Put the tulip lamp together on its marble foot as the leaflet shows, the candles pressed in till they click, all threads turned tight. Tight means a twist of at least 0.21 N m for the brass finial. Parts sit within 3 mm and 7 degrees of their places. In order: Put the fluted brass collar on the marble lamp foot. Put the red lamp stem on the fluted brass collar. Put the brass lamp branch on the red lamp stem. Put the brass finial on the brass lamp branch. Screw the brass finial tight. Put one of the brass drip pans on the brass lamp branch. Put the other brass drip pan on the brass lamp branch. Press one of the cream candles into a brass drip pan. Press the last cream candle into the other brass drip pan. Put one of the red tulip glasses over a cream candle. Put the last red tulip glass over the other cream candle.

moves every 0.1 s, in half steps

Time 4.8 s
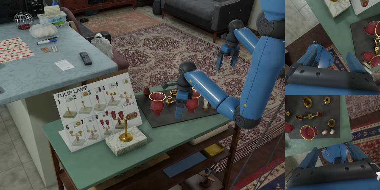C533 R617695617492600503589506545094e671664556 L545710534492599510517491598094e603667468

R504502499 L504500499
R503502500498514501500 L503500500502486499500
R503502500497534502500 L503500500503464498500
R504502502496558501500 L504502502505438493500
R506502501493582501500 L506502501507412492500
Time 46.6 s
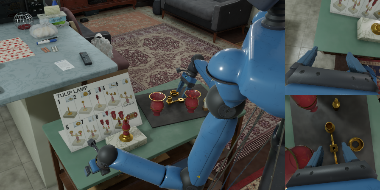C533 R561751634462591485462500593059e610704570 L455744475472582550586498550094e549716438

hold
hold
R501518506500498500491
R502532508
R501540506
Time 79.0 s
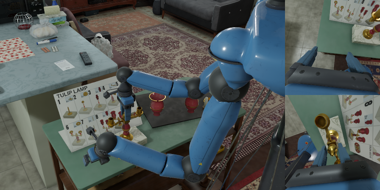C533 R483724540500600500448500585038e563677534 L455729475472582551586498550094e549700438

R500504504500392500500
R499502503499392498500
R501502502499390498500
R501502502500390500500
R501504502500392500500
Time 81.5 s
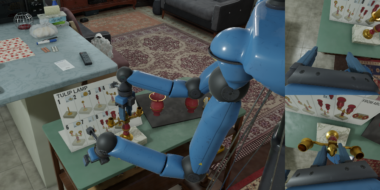C533 R483724541499600500551500586038e563677534 L455729475472582550586498550094e549700438

R500502504500436500500
hold
hold
hold
R501504502500500500494
hold
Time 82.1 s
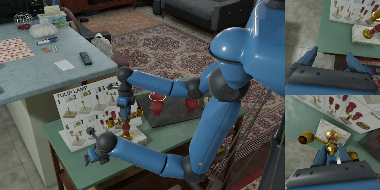C533 R483724541499600500534500594038e563677534 L455729475472582550586498550094e549700438

hold
hold
R499502503499500498494
hold
R500502504500500500494
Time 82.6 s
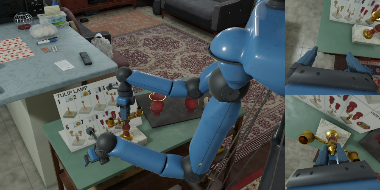C533 R483724540500600500534500594028e562677534 L455729475472582551586498550094e549700438

hold
R500502504500500500494
hold
R500502504500526500500
R501502506500570500500
R501502506500598500500
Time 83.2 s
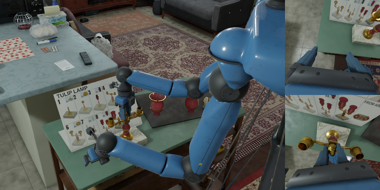C533 R483724540500600500564500577028e563677534 L455729475472582551586498550094e549700438

R501502506500608500500
R501502506500612500500
R501502506500610500500
R501502506500610500500
R501502506500610500500
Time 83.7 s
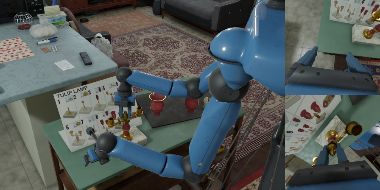C533 R482724540500600500599500484028e562677534 L455729475472582551586498550094e549700438

R503502505500610500500
R503502505500610500500
R503502505500612500500
R503502505500612500500
R503502505500610500500
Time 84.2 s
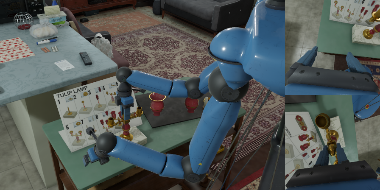C533 R482724540500600500536500407028e562677534 L455729475472582551586498550094e549700438

R503502505500610500500
R503502505500610500500
R504502505500610500500
R504502505500610500500
R504502505499610498500
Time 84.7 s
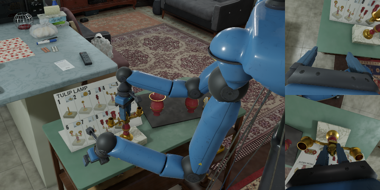C533 R482724540500600500438500422028e563677534 L455729475472582551586498550094e549700438

R504502505499610498500
R504502505500610500500
R503502503500610500500
R502502504499612498500
R502502504500612500500
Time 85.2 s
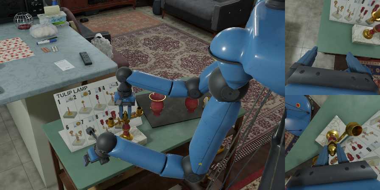C533 R482724540500600500401500515028e562677534 L455729475472582551586498550094e549700438

R502502504500610500500
R502502504500608500500
R502502504500610500500
R502502504500610500500
R502502504500608500500
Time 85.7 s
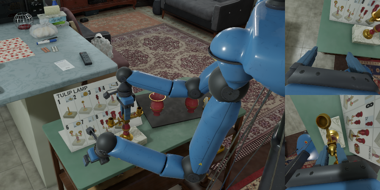C533 R483724540500600500463500593028e563677534 L455729475472582551586498550094e549700438

R502502504500584500500
R500502504500540500500
hold
hold
R500502504500500500510
hold
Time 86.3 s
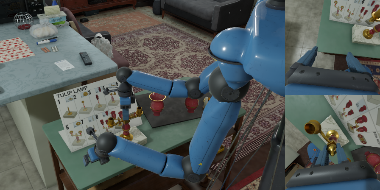C533 R483724540500600500491500600028e563677534 L455729475472582551586498550094e549700438

hold
hold
R502504504500492500500
R501504502500454500500
R501504502500412500500
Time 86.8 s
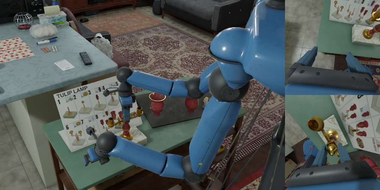C533 R483724541500600500467500594038e563677534 L455729475472582550586498550094e549700438

R499502503500394500500
R499502503499390498500
R501502502499392498500
R501504502498392501500
R499504503498390501500
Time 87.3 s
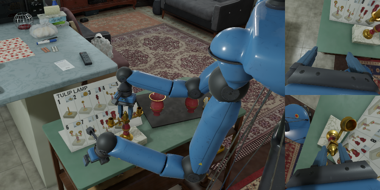C533 R483724540500600500402500519038e563677534 L455729475472582550586498550094e549700438

R500502504500390500500
R502502504500392500500
R501504502500392500500
R499504503500392500500
R499504503500390500500
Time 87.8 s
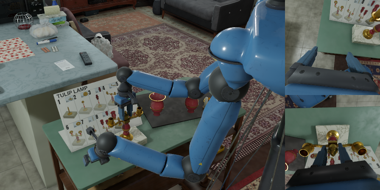C533 R483724541500600500434500425038e563677534 L455729475472582550586498550094e549700438

R500502504500390500500
R502502504500392500500
R501504502502392499500
R499504503502392499500
R499502503500390500500
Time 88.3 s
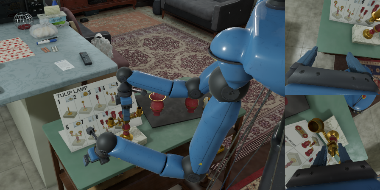C533 R483724541500600501532501405038e563677534 L455729475472582550586498550094e549700438

R499502503499392498500
R502504504499392498500
R502504504500390500500
R501504502500390500500
R499502503500392500500
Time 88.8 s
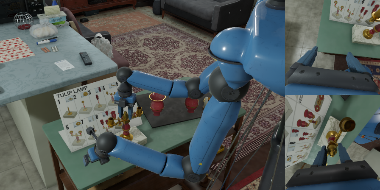C533 R483724541500600500598500480038e563677534 L455729475472582550586498550094e549700438

R499502503500392500500
R499504503500390500500
R501504502500390500500
R501502502500392500500
R500502504500392500500
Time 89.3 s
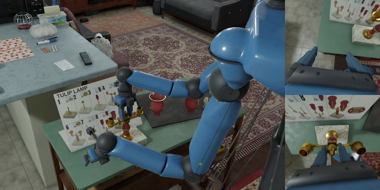C533 R483724540500600500567500574038e563677534 L455729475472582550586498550094e549700438

R500504504500398500500
R499504503500438500500
R501504502499478498500
hold
hold
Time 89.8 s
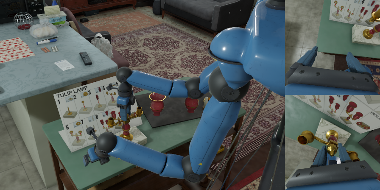C533 R483724541500600500534500594038e563677534 L455729475472582550586498550094e549700438

R499502503498502501494
hold
R500504504500500500500
R502504504500500500494
hold
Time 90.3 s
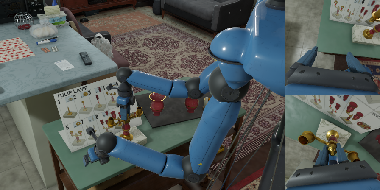C533 R482724540500600500534500594029e563677534 L455729475472582551586498550094e549700438

R502502504500500500494
hold
hold
R502502504500508500500
R503502505500546500500
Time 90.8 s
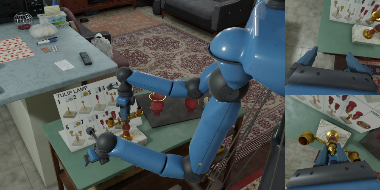C533 R482724540500600500541500591028e563677534 L455729475472582551586498550094e549700438

R503502505500588500500
R503502505500606500500
R503502505500610500500
R503502505500612500500
R503502505500610500500
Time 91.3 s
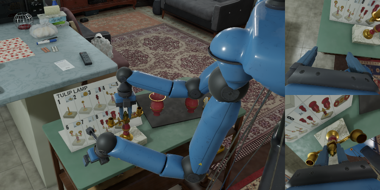C533 R482724540500600500599500515028e563677534 L455729475472582551586498550094e549700438

R503502505500610500500
R503502505500610500500
R503502505500612500500
R503502505500612500500
R503502505500612500500
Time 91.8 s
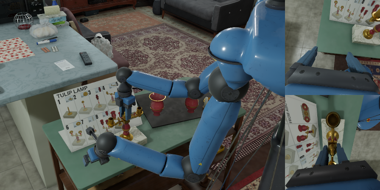C533 R482724540500600500563500422028e563677533 L455729475472582551586498550094e549700438

R503502505500612500500
R503502505500610500500
R503502505500610500500
R503502505500610500500
R503502505500612500500
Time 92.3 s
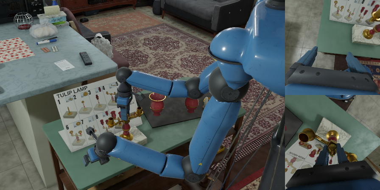C533 R482724540500600500465500406028e562677534 L455729475472582551586498550094e549700438

R503502505500612500500
R503502505500610500500
R503502505500610500500
R503502505500610500500
R503502505500612500500
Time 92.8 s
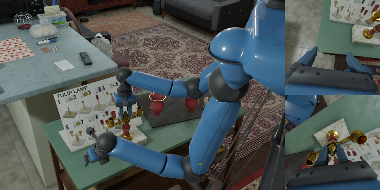C533 R482724540500600500401500483028e562677534 L455729475472582551586498550094e549700438

R503502505500612500500
R503502505500612500500
R502502504500612500500
R502502504500610500500
R502502504500610500500
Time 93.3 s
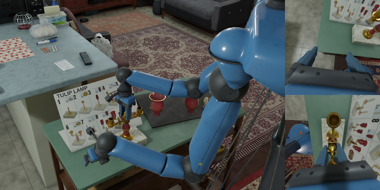C533 R482724540500600500436500576028e562677534 L455729475472582551586498550094e549700438

R503502505500612500500
R503502505500604500500
R503502505500564500500
hold
R503502505500504500500
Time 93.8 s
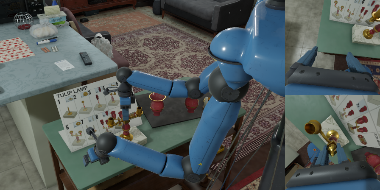C533 R482724540500600500490500599028e563677534 L455729475472582551586498550094e549700438

hold
R502502504500502500510
hold
hold
hold
R500504504500492500500
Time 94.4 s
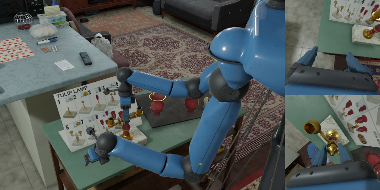C533 R483724541500600500491500600038e563677534 L455729475472582551586498550094e549700438

R500504504500454500500
R499502503500412500500
R501502502500394500500
R501504502500390500500
R501504502500390500500
